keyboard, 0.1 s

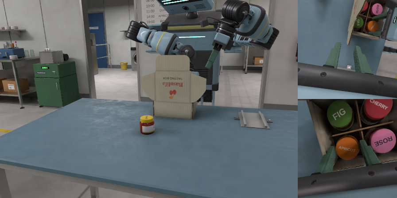R 159 288 1006, -11 94 -32, -95 0 31, 54. L 230 119 869, -38 92 11, 29 1 96, 30. Base. Camera 355, -1 28 96, 100 3 0

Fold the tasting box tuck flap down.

R> a1 r17 s1 q1 x24
